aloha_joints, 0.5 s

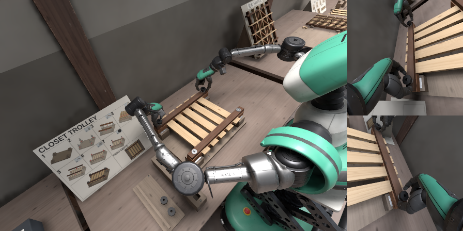R joints 113 37 -93 93 86 -56 17, 614 -40 131, 0 0 -100, 75 66 0, 22, tips 16 21 124, 16 72 126, 6 43 71, -10 41 61, -21 39 56. L joints 92 54 -61 71 106 -81 -52, 621 299 132, 0 0 -100, -40 92 0, 24, tips 15 -20 124, 15 -73 125, 7 -44 74, -10 -40 66, -22 -39 59. Torso joints 139. Base. Camera 127 580 758, 54 -41 -73, -69 -72 -10
[1.610, 0.950, -1.070, 1.240, 1.846, -1.420, -0.903, 0.24, 0.015, -0.020, 0.124, 0.015, -0.073, 0.125, 0.007, -0.044, 0.074, -0.010, -0.040, 0.066, -0.022, -0.039, 0.059, 1.973, 0.644, -1.620, 1.615, 1.493, -0.975, 0.302, 0.23, 0.016, 0.021, 0.124, 0.016, 0.072, 0.126, 0.006, 0.043, 0.071, -0.010, 0.041, 0.061, -0.021, 0.039, 0.056, 0.139, 0.000, 0.000, 0.000]

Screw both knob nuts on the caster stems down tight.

[1.610, 0.950, -1.070, 1.239, 1.846, -1.420, -0.904, 0.25, 0.015, -0.020, 0.124, 0.015, -0.074, 0.125, 0.007, -0.044, 0.074, -0.010, -0.039, 0.065, -0.021, -0.039, 0.059, 1.823, 0.431, -1.396, 1.095, 2.024, -1.363, -1.038, 0.14, 0.015, 0.027, 0.125, 0.015, 0.066, 0.126, 0.006, 0.044, 0.074, -0.010, 0.040, 0.065, -0.021, 0.039, 0.059, 0.139, 0.000, 0.000, 0.000]
